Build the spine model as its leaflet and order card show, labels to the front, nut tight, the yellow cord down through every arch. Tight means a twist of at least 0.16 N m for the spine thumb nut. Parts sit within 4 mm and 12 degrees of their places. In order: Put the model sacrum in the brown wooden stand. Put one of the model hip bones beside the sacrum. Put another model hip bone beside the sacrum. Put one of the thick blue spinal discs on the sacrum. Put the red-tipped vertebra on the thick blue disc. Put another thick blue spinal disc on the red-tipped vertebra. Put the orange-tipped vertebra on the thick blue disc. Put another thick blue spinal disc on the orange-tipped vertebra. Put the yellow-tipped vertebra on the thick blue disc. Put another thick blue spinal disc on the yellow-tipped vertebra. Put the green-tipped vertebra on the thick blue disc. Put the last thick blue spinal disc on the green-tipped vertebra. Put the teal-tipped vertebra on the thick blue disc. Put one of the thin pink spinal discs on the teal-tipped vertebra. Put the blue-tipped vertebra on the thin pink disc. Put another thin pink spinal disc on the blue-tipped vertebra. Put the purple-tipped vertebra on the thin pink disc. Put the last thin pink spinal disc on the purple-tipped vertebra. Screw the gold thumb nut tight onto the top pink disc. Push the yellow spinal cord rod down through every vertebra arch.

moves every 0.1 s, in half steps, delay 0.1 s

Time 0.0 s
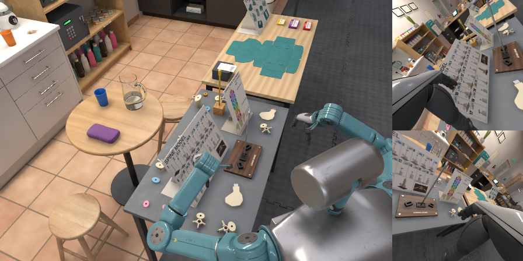C544 R604734481500600500467500594096t515488623i521606624m504606625e673720437 L494744438500600500533500406096t515512623i521394624m504394625e462727361

hold
Rm500498500
Ri498500500m500481499
Ri496500500m500456485
Ri495500500m501445462
Rm502460457
Ri498500500m502483469
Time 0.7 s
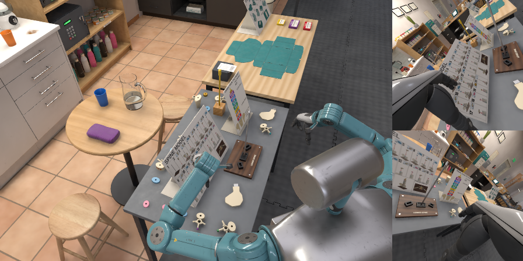C544 R604734481500600500467500594076t515488623i517605624m505552599e673720437 L494744438500600500533500406096t515512623i521394624m504394625e462727361

Rm501496487
Rm500499494
Ri500499500m500500496
R505502507501498498500t500505501i500496501 L497492498501504498500
R512506516502496497500i500496501 L490478494503508495500
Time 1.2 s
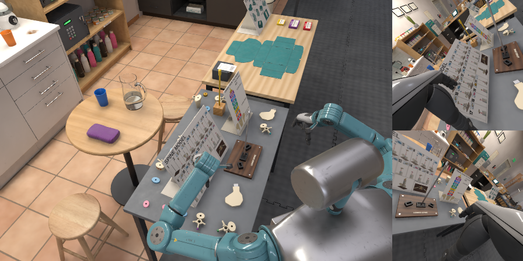C544 R604734482500600500467500594071t515488623i516604624m506544575e673720437 L494744438500600500533500405096t515512623i521394624m504394625e462727361

R524514534501492494500t500505501i500493501m500500499 L479452488505516487500
R541520553503486490500i500496501 L470426481507528479500
R558526572508482486500t500511502i500489502m500500498 L457404474511538472500
R571530581509478484500t500503500i500499500m500499500 L451388473511542467500
R581532584510476483500t500506501i500494501m500500499 L449382472508544465500
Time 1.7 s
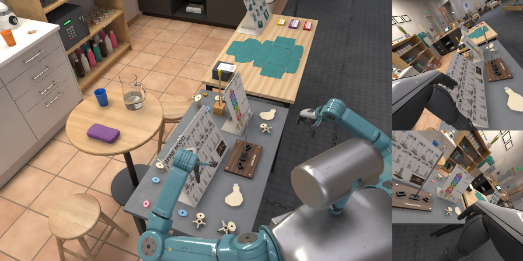C544 R615739495509599504456500590055t515498625i516593626m506544573e677719435 L487726433518598505510503401096t515512623i521394624m504394625e457721353

R588530584510476483500t500513501i500487501m500500497 L450384474504544463500
R592528581512476484500t500501500i500499500m500500501 L457400478501538469500
R592526577513476484500t500505500i500497500m500500499 L469422482502532476500
R594524573513476484500t500491498i500511498m500500502 L479448488500522484500
R593522571515478485500 L488468493499514490500
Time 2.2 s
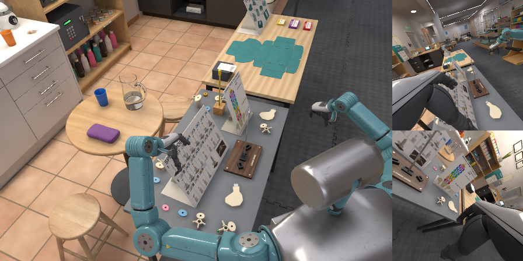C544 R639746517521596517437500578046t515505626i516588627m506544573e682717433 L477700427544590498477509403096t515512623i521394624m504394625e455711355

R585518561514480487500t500493499 L493484496
R572514547511484488500 L497492498498502499500
R552510534509488491500 L498498499498502499500
R533506523506492494500
R518504512504496497500 L500500500500500500500
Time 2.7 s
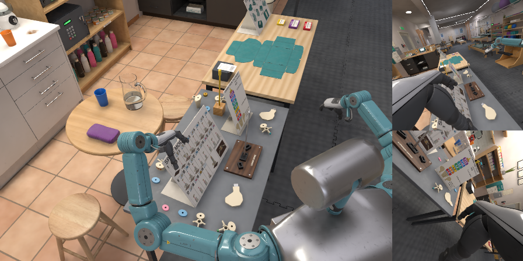C544 R658750531527592529426500568058t515497624i516596625m506544574e681716434 L475697426547588494472509404096t515512623i521394624m504394625e455709359

hold
L500500500
hold
hold
B500499501
B501495504
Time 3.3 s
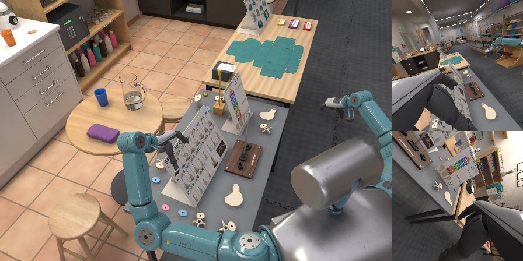C544 R659750532527591531426500567058t515497624i516596625m506544574e681716434 L475697426547588494473509404096t515512623i521394624m504394625e455709359

B502490509
B502485513
B503480517
B504475521
B505470525
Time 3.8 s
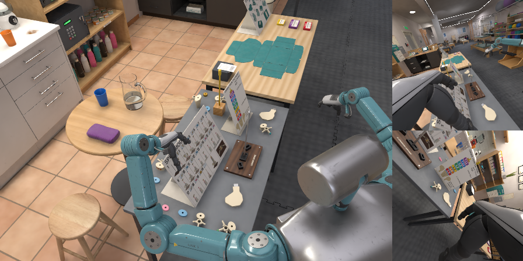C544 R657750538526591532422500563058t515497624i516596625m506544574e682716441 L478697424548588497477509403096t515512623i521394624m504394625e460709357

B506466528
B507462532
B508458536
B508454539
B509451542
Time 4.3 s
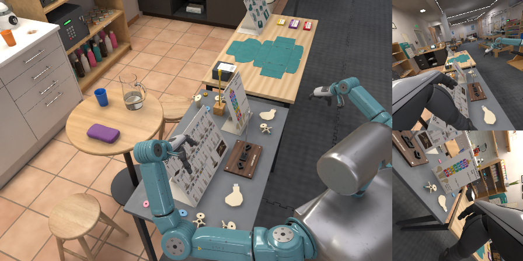C544 R650750556522591535415500553058t515497624i516596625m506544574e687716461 L486697421548588503489509401096t515512623i521394624m504394625e476709352

B510447546
B511444548
B512441550
B513438553
B513436555
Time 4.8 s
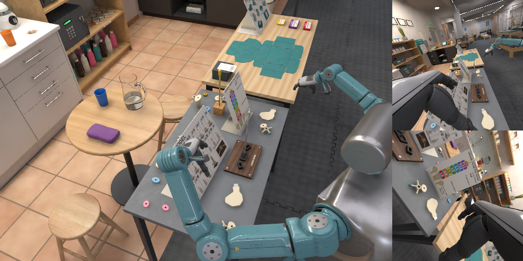C544 R635750581515591538407500537058t515497624i516596625m506544574e688716493 L499697418546588511508509401096t515512623i521394624m504394625e501709348

B513434557
B513432558
B514431559
B515430560
B515429561
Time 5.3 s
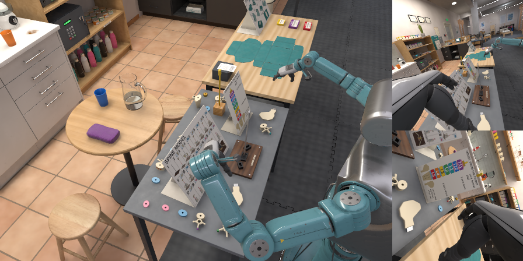C544 R610750607506591540401500515058t515497624i516596625m506544574e683716533 L515696417542588522530509405096t515512623i521394624m504394625e532709349

B515429561
B514429561
B514429561
B515430560
B515431559
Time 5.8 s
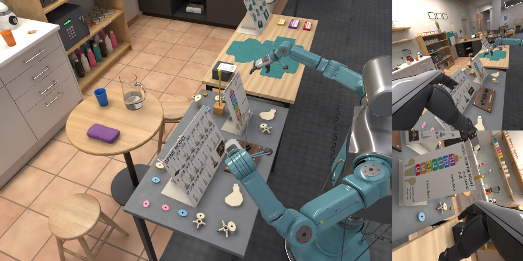C544 R579750627496591541400500491058t515497624i516596625m506544574e667716572 L531697420536588531552509415096t515512623i521394624m504394625e564709358

B514432558
B513433557
B513435556
B512438554
B511441551
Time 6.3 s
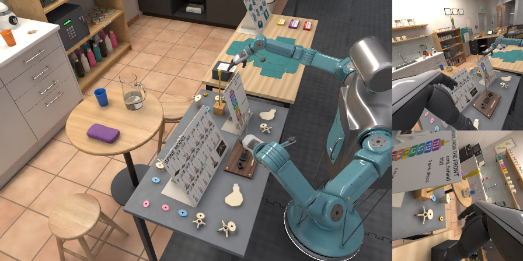C544 R546750639487591539405500469058t515497624i516596625m506544574e644716606 L545696427528588538569509428096t515512623i521394624m504394625e591709374

B511443548
B511446546
B510450543
B508454540
B507457537
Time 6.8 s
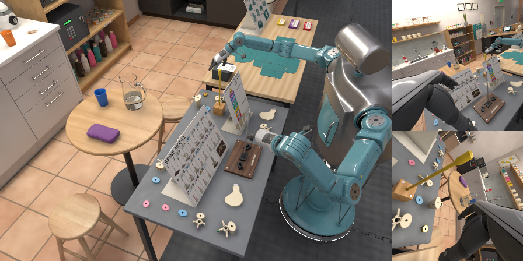C544 R518751643481591536412500453058t515497624i516596625m506544574e619716628 L555697434521588543581509442096t515512623i521394624m504394625e610709391

B507461533
B506465529
B505470526
B505474522
B504479518
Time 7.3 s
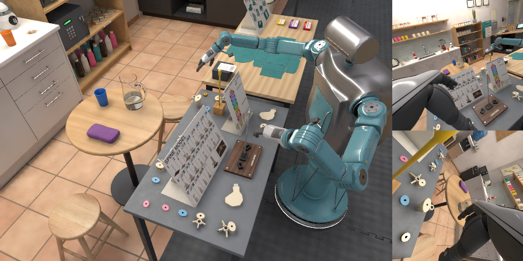C544 R500750643476591533418500443058t515497624i516596625m506544574e601716641 L561697440516588545587509452096t515512623i521394624m504394625e622709404

B502484514
B501489509
B501494505
hold
hold
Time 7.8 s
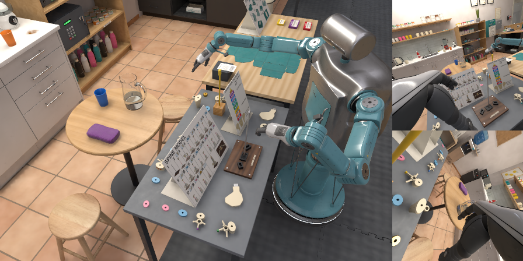C544 R494750643475591532420500439058t515497624i516596625m506544574e594716645 L563697442514588545589509455096t515512623i521394624m504394625e625709410

hold
hold
hold
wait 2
R500504500 L500504500
R498518499e496528495 L498518499e492522502
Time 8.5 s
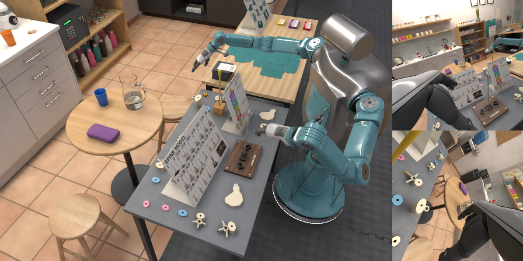C544 R494750642475591532420500439058t515497624i516596625m506544574e594716645 L563697442514588545589509455096t515512623i521394624m504394625e625709410

R498538499e492556493 L496536500e485544503
R498552499e494568494 L496550500501500498500e486556501
R498550499e495562497 L498548499e492554498
R502542501500500500500e496556500 L503542499e494548494
R502530501e495552502 L504530500e490542494
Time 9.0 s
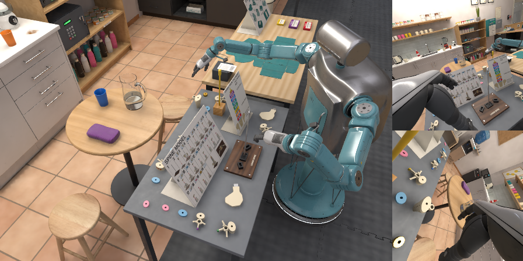C544 R494761642475591532420500439058t515497624i516596625m506544574e593732644 L562707442515588546589508455096t515512623i521394624m504394625e623722409

R500510500e496538503 Le488526498
Re498516499 L502500501
hold
hold
R500506500500500500500 L498504499500500500500
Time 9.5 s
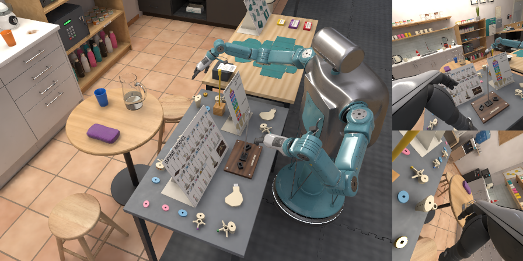C544 R494763643475591532420500439058t515497624i516596625m506544574e592737644 L563709442515588546589509455096t515512623i521394624m504394625e622725409

hold
R495504509503496502500
R483512518506490506500
R461530517509480509500
R445546508514474512500
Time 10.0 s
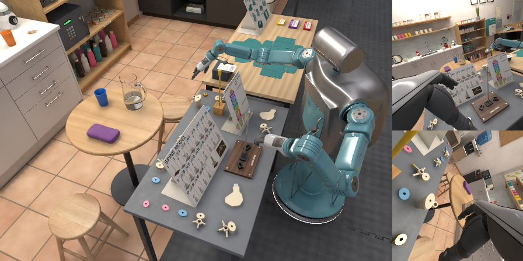C544 R492765644472590533423500437058t515497624i516596625m506544574e591737643 L563710442514588546589509455096t515512623i521394624m504394625e622725409

R449548485516474513500
R466544463513474514500
R503538437512474516500
R540532417514472517500
R566526411512472516500
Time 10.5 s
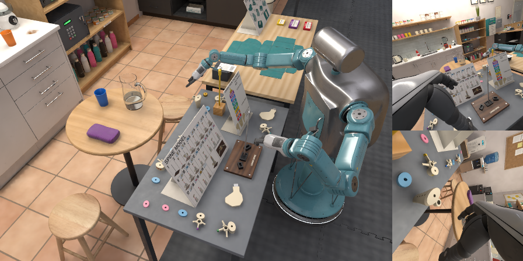C544 R482776638454582534440500420058t515497624i516596625m506544574e587741637 L563710442515588546589508455096t515512623i521394624m504394625e622725409

R574520413507474516500
R562522427507478513500
R543526444504482509500
R519524467502490505500
R502520488501496503500
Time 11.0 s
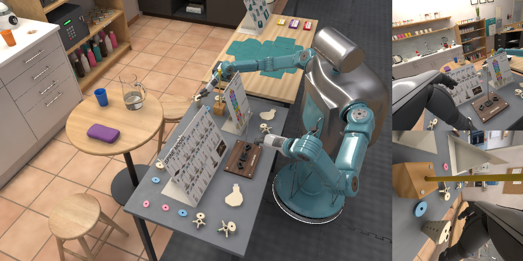C544 R497782617437572529458500409058t515497624i516596625m506544574e604751645 L563710442514588546589509455096t515512623i521394624m504394625e622725409

R497512498
R497506501500498500500
R497502501
hold
hold
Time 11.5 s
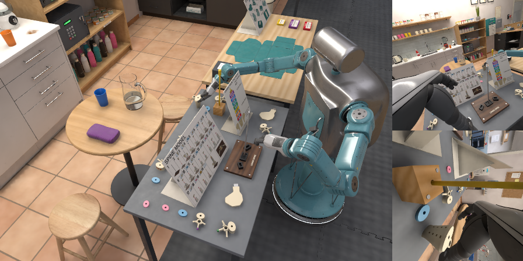C544 R497785616435571528461500408058t515497624i516596625m506544574e604752644 L563710442514588546589509455096t515512623i521394624m504394625e622725409

hold
R491510504
R479520509499502502500
R471528511
R473530512500502500500t500503500i500496500
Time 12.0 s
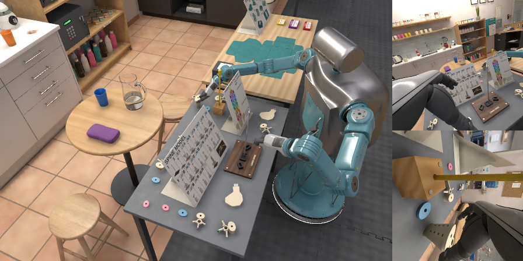C544 R494788617435571528460499408058t515497624i516596625m506544574e603753643 L563710442514588546589509455096t515512623i521394624m504394625e622725409

R479522509t500509500i500491500
R490512506t500512500i500487500
R496504503t500512500i500488500
Rt500511500i500489500
Rt500501500i500497500
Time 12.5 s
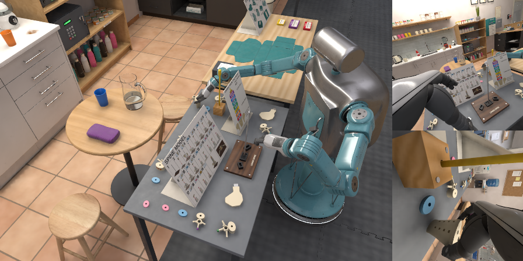C544 R490792619435571528459500409040t515508624i515584625m506544574e599754639 L563710442514588546589509455096t515512623i521394624m504394625e622725409

Rt500507500i500492500m500500498
Rt501513499i501486499m500500497
Rt501516499i501484499m500500497
Rt500517499i501483498m500500497
Rm500500497
Rm500500497
Rm500500497
R500498500
R500486500m500500497
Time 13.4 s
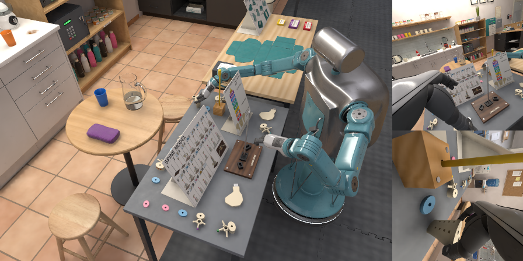C544 R490792619435571529459500409039t515509624i515582625m506544567e599754639 L563710442514588546589509455096t515512623i521394624m504394625e622725409

R500470500
R501446498m500500497
R503426495499498497500
R505402487496494491500
R507386479492490486500m500501499
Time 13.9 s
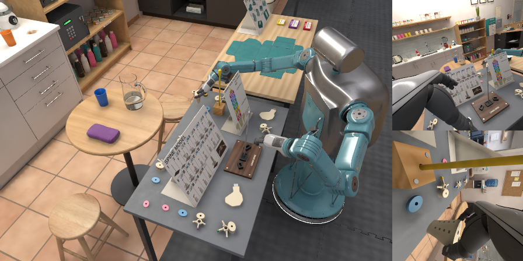C544 R491779618436572528460500408039t515509624i515582625m506544563e599750641 L563710442515588546589509455096t515512623i521394624m504394625e622725409

R510378474491488483500
R517376470494488483500
R526380462494490485500
R538388453495492488500
R550400443496494491500
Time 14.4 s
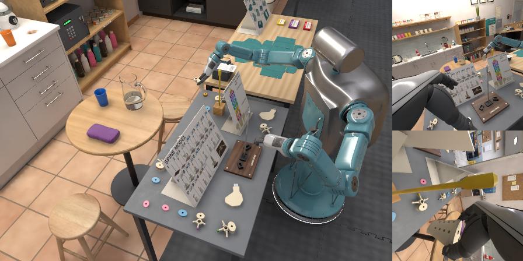C544 R496748609444581517469499405040t515509624i515582625m506545563e590737642 L563710442515588546589508455096t515512623i521394624m504394625e622725409

R560406437
R565414433
R569420431500502500500
R573426426500504500500
R577428424501504503500
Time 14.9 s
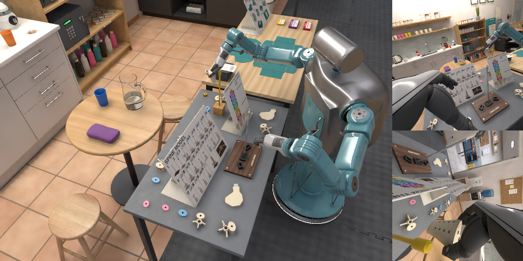C544 R513724592446583516470499405040t515509624i515582625m506545563e586729642 L563710442515588546589508455096t515512623i521394624m504394625e622725409

R580432423500504504500
R581436421502504505500
R578440418503504504500
R577444412503504504500e462432458
R572450405502504505500e470410460
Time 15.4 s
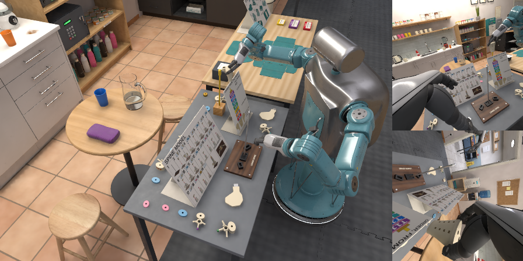C544 R534707572444580520466499406040t515509624i515582625m506545563e578720634 L563710442515588545589508455096t515512623i521394624m504394625e622725409

R567454400503504506500e475396454
R560464394503504506500e479396440
R550472390502504505500e484404427
R536484390502502505500e486424414 L500500500
R526492388502502505500e493430411
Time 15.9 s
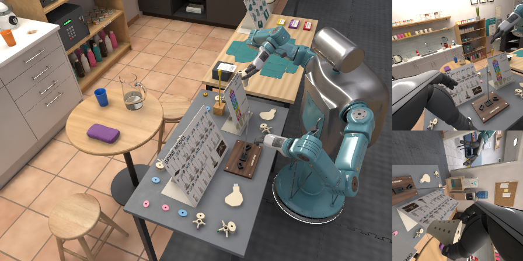C544 R550697544440576525461500408040t515509624i515582625m506545563e571694618 L563710442515588545589508455096t515512623i521394624m504394625e622725409

R515502391502500505500e497450407
R506508396501500507500e496472408
R497516402502500505500e497488416
R493518411502500505500e507478430
R491518431500498504500e508484449
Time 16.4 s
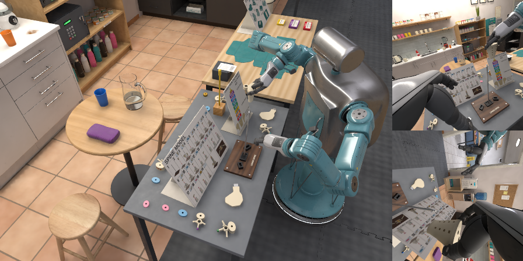C544 R552699517437572528460501408040t515509624i515582625m506545563e570682594 L563710442515588545589508455096t515512623i521394624m504394625e622725409

R491514451500498504500e505494462
R492508473
R496504486
hold
hold
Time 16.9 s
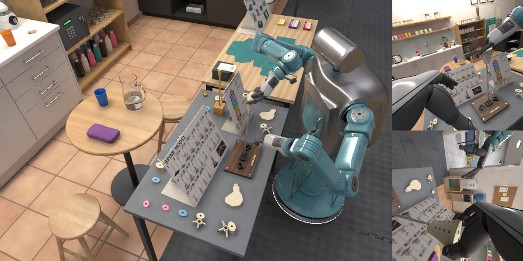C544 R550701507435570528460500408040t515509624i515582625m506545563e572680584 L563710442514588545589509455096t515512623i521394624m504394625e622725409

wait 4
R500500500
hold
hold
R498500499
R496500500501500503500
R496502500
R497506501
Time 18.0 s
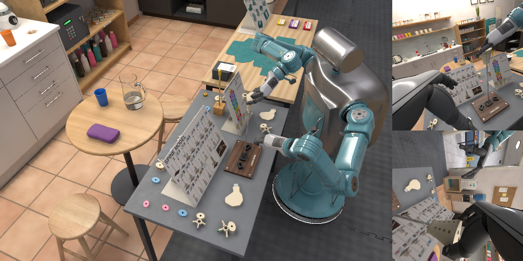C544 R549702507434570528460500408040t515509624i515582625m506545563e572680584 L563710442514588546589509455096t515512623i521394624m504394625e622725409

R498510499
R500512500
R500510500
R500510500
R500498500
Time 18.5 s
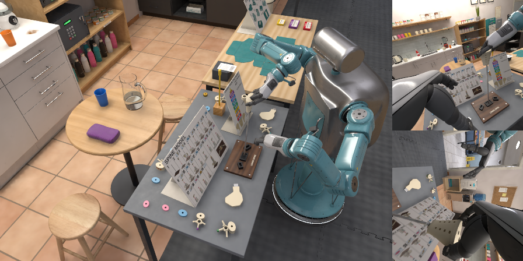C544 R549704507434569528460499408040t514509624i515582625m506545563e571682584 L563710442514588546589509455096t515512623i521394624m504394625e622725409

hold
hold
hold
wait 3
R500498500
R501494498
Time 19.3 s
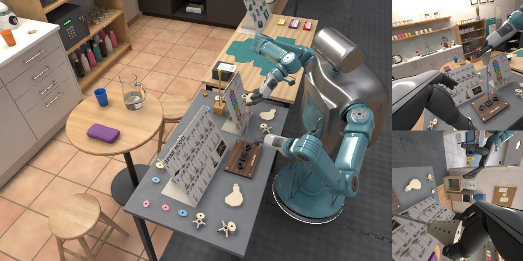C544 R549703507434570528460500408040t515509624i515582625m506545563e571682584 L563710442514588546589509455096t515512623i521394624m504394625e622725409

R504492497500498500500
R505494498
R504500500
R503506499
R500510500
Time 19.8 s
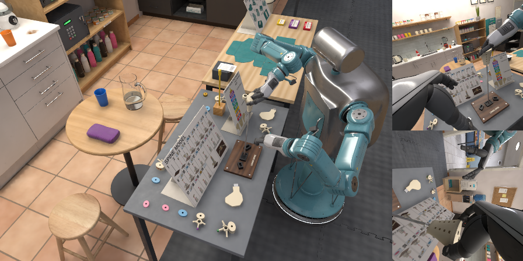C544 R550703507434570528461500408040t515509624i515582625m506545563e571681584 L563710442514588546589509455096t515512623i521394624m504394625e622725409

R500510500
R500510500t502517498
R500510500
R500510500
R500508500
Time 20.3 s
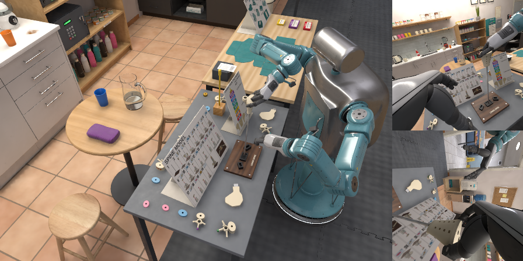C544 R550705507434570528461500408040t516509624i515582625m506545563e571682584 L563710442514588546589509455096t515512623i521394624m504394625e622725409

hold
R500502500
hold
hold
R500514500
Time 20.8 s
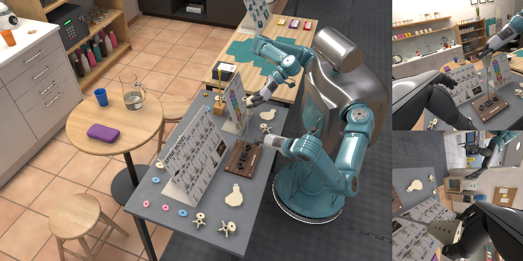C544 R550707507434570528461500408040t516509624i515582625m506545563e571683584 L563710442514588546589509455096t515512623i521394624m504394625e622725409

R500532500
R500560500
R500586500
R501608498e487548499
R501618498
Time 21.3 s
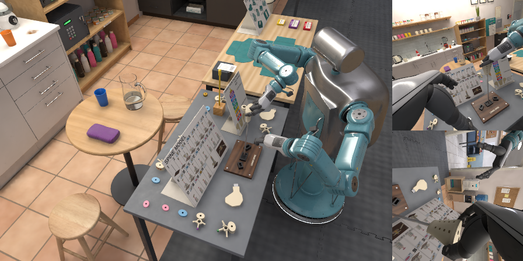C544 R550721507434569528461500408040t516509624i515582625m506545563e568690585 L563710442514588546589509455096t515512623i521394624m504394625e622725409

R501620498
R501622498
R501622498500500500500t500517499
R503622499e499566490
R501620498e501564489
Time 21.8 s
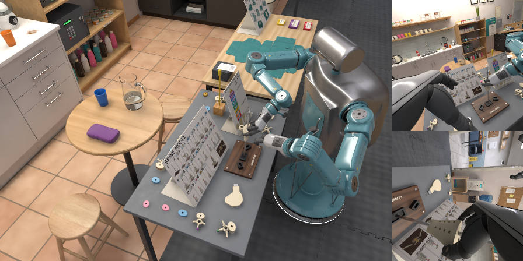C544 R550754507434569528461500408040t516508624i515582625m506545563e566707583 L563710442514588545589508455096t515512623i521394624m504394625e622725409

R500618500e505564487
R500606500
R500590500
R503566499
R502544501t500513499i501488499
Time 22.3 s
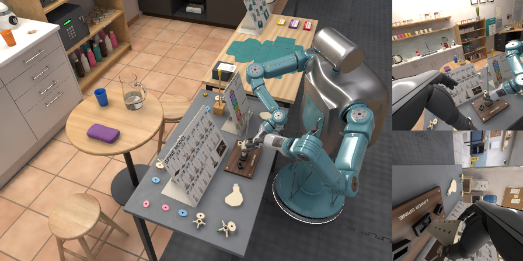C544 R550782507434569528461500408040t515508624i515582625m506545563e567723581 L563710442514588545589509455096t515512623i521394624m504394625e621725409

R500524500t500504500i500496500
R500512500t500499500i500501500
Rt500499500i500501500
R500500500t500498500i500502500
Rt500498500i500502500
Rt500495500i500507500m500500502
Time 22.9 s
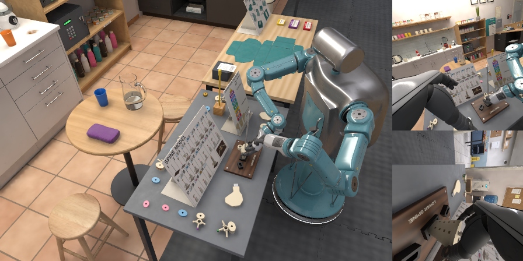C544 R550787507434569528461500408044t515506624i515584625m506545563e568728581 L563710442514588546589509455096t515512623i521394624m504394625e621725409

Rt500493500i500509500m500499506
Rt500495500
Rt500499500m500500506
Rm500500506
Li499500500m500513500
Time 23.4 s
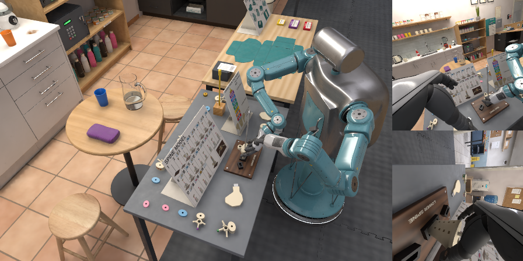C544 R550787507434569528461500408054t515499624i515593625m506544569e568728581 L563710442515588546589509455096t515512623i521394624m504394625e621725409

Rm500500503 Li497500500m500539491
Li495500500m501556468
Li495500500m502545454
Lm502522461
hold
